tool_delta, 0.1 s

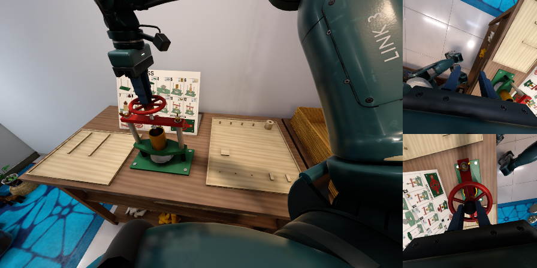R -158 177 355, 1 100 0, -9 0 -100, 26. L -368 165 78, 0 100 0, 1 0 100, 42. Base. Head -24 42. Camera 465, 0 67 74, 100 0 0

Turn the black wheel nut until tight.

R500498500500500501512 L500500500
